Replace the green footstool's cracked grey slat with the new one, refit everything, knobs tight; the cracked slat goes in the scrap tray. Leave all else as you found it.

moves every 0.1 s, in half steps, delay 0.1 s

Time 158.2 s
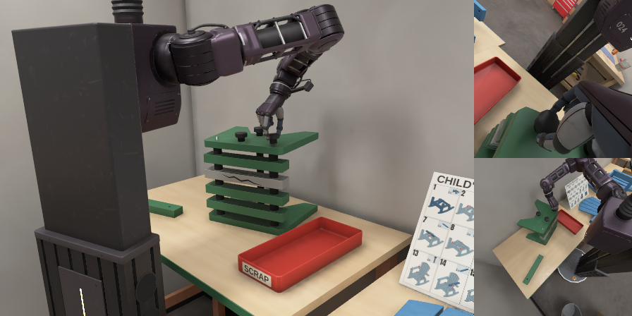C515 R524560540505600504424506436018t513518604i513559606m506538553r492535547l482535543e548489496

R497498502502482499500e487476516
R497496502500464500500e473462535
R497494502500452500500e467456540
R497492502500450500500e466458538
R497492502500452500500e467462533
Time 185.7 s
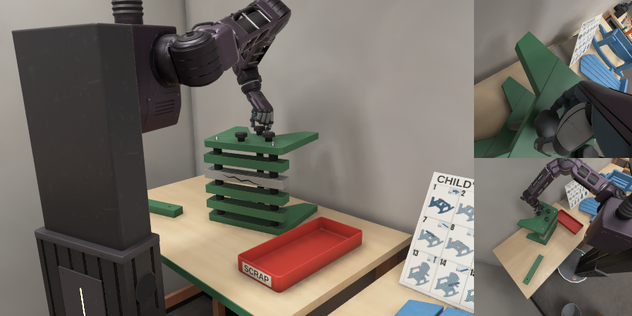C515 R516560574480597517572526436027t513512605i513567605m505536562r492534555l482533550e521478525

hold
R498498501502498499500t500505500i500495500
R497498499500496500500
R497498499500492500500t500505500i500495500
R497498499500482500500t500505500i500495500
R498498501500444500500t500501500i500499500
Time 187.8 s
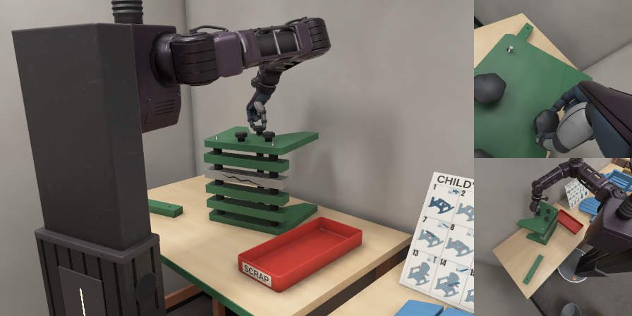C515 R516560575519597483429526565019t514517605i513561606m505537553r492535548l482533544e543494507

R497500495497372499500e469512546
R497500495499370498500e459484553
R497500495499370498500e450464554
R499498496499372498500e444454553
R499498496499372498500e437448553
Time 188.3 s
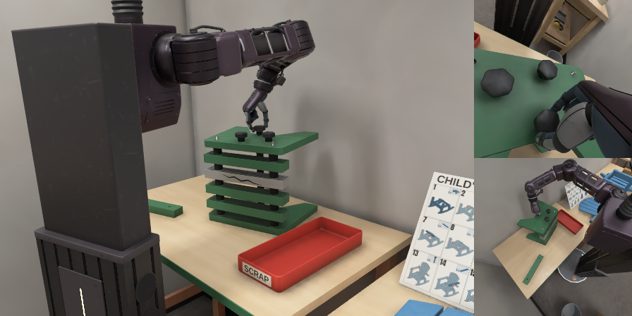C515 R516560574524597511410526465019t514518605i513561606m505537553r492536547l482534543e536495517

R501498497499374498500e431442548
R503498498499372498500t498514496r500501499l500501500e430444543
R503498498498378497500e448458526
R502498499498418497500
R499498498499464498500
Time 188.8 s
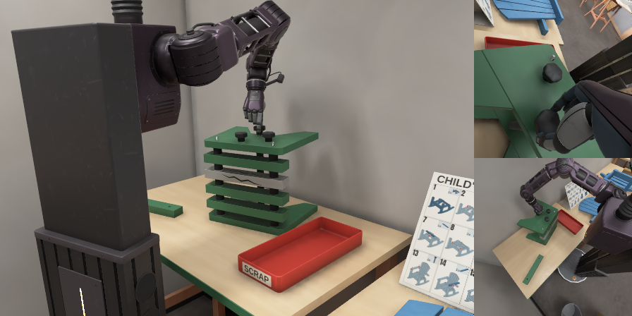C515 R516560574502597526488526404019t513518604i513561606m505537553r492536547l482534543e521483527

R497498499
hold
hold
R496498501502504499500t500508498i501491498
R496498501502514499500t500501500i500499500
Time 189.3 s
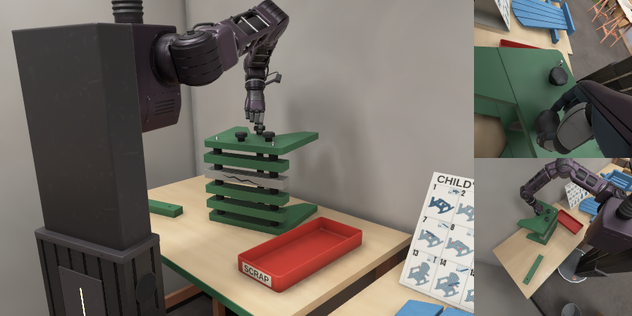C515 R516560574501597525495525403019t512518604i513561606m505537553r492537547l482535543e520482527

R493498500502554499500t500498500i500502500
R491500501500596500500t500496500i500504500e529524485
R494500502500620500500t501494500i500506500m500500502r500500501l500500501e543530475
R496500501500624500500t501496500m500500505r500498503
R496498501500624500500t500498500i499501499r500497504l501499504e547514463
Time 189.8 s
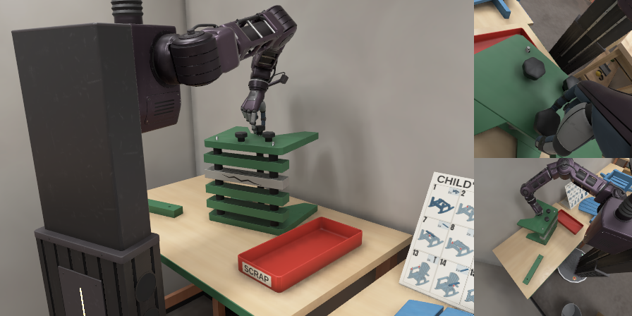C515 R516560574517597520436526428027t513513604i513567606m505537554r492536547l481535544e525486525

R494498502500626500500m500500505r500499503l500499503e551516457
R495498503500626500500m500500504r500500502l501498503e554520448
R496498505500626500500m500499504r500500502l501499503
R499498506500624500500e532490456
R498498504500616500500r500500502e522482465
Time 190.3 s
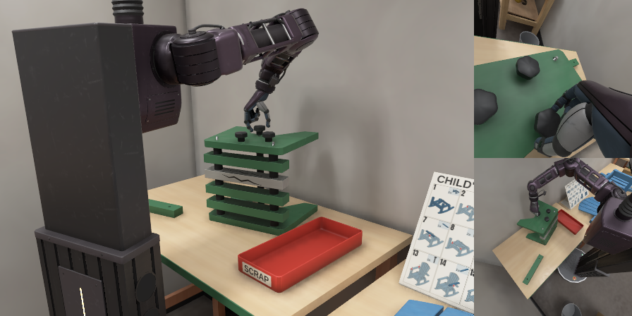C515 R516560575526596494407526524028t513512604i512567605m505537562r492534552l482532548e537489515

R497500502501576502500r500500502l500500501
R496498501501532502500l500500501
Rr500500502
hold
hold
R499500498500498500500t500505500i500495500
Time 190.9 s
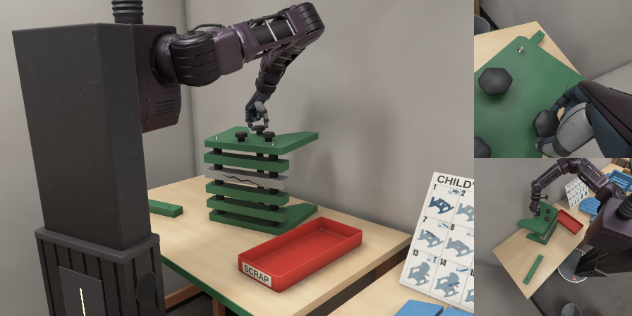C515 R515560575520597484426526562027t513512604i512567605m505536562r492534555l482532550e539486510

R498500497500496500500
R496500498500494500500t500505500i500495500
R496500498499486498500t500504500i500496500
R496500498499454498500t500499500i500496500
R495500496500422500500t500502500i501498500
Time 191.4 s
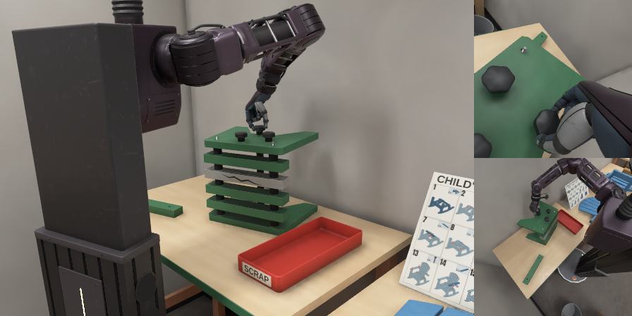C515 R516560574521597484423526558021t513516604i512562605m505536562r492534555l482533550e540487510

R497500495500404500500t500507499i501493499m500500499r500500499l500500499e490538524
R497498495500398500500t500514498i502488498m500500497r500500497l500500498
R497498495500398500500t500513497i502487497l501500498e473514535
R497500495500398500500t500514497i502485497m500500497l501500498e464492539
R498498494500398500500m500500497r500500498l501500498e459474538
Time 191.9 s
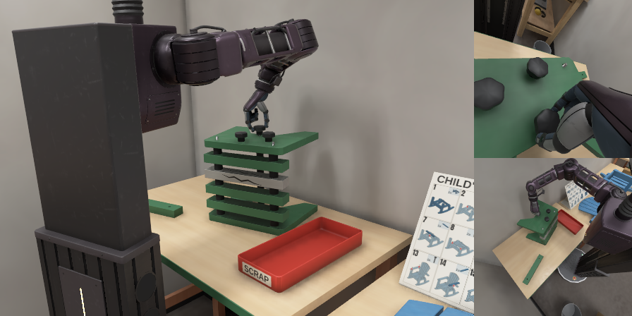C515 R516560574525597504404525486019t513517605i513561605m505536560r492534553l482533548e536494516

R499498496500404500500r500500498l500500498e457472537
R501498497502438499500m500500497r500500498l500500498
R499498498501476497500
Rm500500497r500500498l500501498
hold
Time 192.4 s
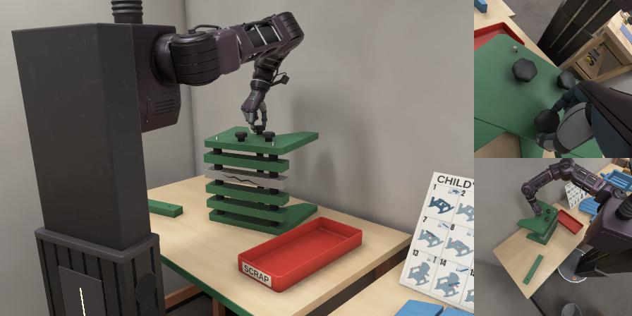C515 R516560574518597518431526433019t513517605i512561605m505536555r492534550l483533546e529490522

hold
R497498499500504500500t500507499i501493499
R497498499500514500500t501500500i500500501m500500501r500500501l500499501
R496498501502554499500t500498500i500502500e513492486
R495500503502596499500t500496500i500504500
